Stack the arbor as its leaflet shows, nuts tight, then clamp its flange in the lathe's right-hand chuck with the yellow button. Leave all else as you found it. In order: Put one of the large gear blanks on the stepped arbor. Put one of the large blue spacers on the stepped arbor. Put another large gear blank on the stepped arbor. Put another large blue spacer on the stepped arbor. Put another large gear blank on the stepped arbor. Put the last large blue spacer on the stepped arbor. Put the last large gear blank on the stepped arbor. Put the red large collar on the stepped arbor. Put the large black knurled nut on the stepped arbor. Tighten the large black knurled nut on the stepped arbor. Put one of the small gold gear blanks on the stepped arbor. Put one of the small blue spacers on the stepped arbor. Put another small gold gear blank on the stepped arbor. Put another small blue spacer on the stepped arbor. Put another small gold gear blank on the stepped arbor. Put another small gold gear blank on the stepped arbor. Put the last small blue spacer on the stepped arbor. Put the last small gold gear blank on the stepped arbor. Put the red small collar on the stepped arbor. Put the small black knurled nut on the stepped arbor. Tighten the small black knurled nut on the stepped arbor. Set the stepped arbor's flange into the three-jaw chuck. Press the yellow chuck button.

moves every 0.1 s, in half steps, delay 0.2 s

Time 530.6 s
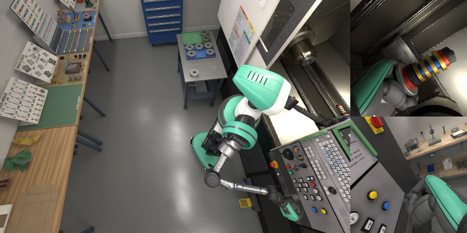C565 R676753211589546501502500400000t521544580i517548625m506544575r490540566l477538560e552750257 L835763367578440515439421499059t516484623i520406624m503415625r487409621l471405607e711746390

R439550505500494507500 L477520505t499525500i501490499m500483500r500487500l501491495
R439550505500494507500 L468528502t500518499i501494499m501486500r500493500l500492496
R442550506500494507500 L461534499i501497499r500495500l500497499
R444550505500494507500 L456536497i501500500
R446548504498494508500 L450538496i500501501m500499500
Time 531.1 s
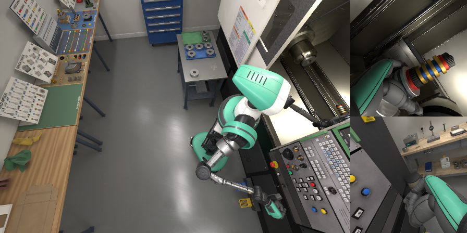C565 R661766213586551506507500400000t521544580i517548625m506544575r490540566l477538560e539749268 L831765367579440515440420499096t515510624i521393624m504397625r488396621l473396602e709751395

R447548503499494506500 L444536498
R456538502499496506500 L429532500e475534557
R468528502500496504500 L414528507e470532569
R485514502 L400522514e464530580
L393514521e459524581
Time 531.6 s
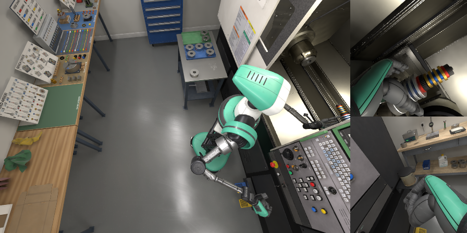C565 R647779214582556510512500401000t521544580i517548625m506544575r490540566l477538560e531744275 L815775366579441515441420499096t516512623i521395625m504394625r488393621l472396602e703760407

L387510525e458518579
R500498500 L385508524e458510572
L385510524e461506565
L386508523e463502557
L393510521e465502549
